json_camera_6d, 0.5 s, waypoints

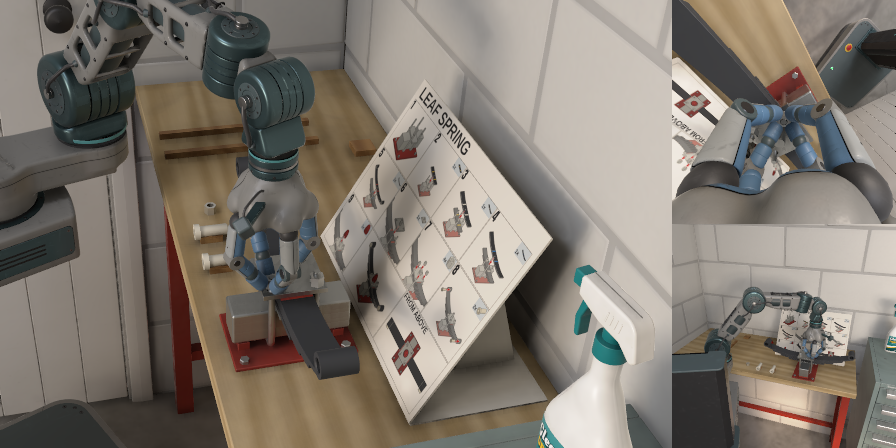R -82 65 1296, -5 83 56, -46 -52 72, 12, tips 0 -16 157, 15 0 157, 0 15 158, -16 0 157. Base. Camera 913, 5 -83 -56
{"arm": {"position": [-0.082, 0.065, 1.296], "rotation": [-0.885, 0.227, -0.406, -0.463, -0.516, 0.721], "gripper": 0.012, "thumb": [0.000, -0.016, 0.157], "index": [0.015, 0.000, 0.157], "middle": [0.000, 0.015, 0.158], "ring": [-0.016, 0.000, 0.157]}, "base": [0.000, 0.000, 0.000]}

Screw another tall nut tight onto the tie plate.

{"arm": {"position": [-0.083, 0.066, 1.295], "rotation": [-0.973, -0.163, 0.162, 0.226, -0.537, 0.813], "gripper": 0.000, "thumb": [0.000, -0.002, 0.149], "index": [-0.005, -0.001, 0.144], "middle": [0.001, -0.008, 0.144], "ring": [0.003, -0.001, 0.146]}, "base": [0.000, 0.000, 0.000]}
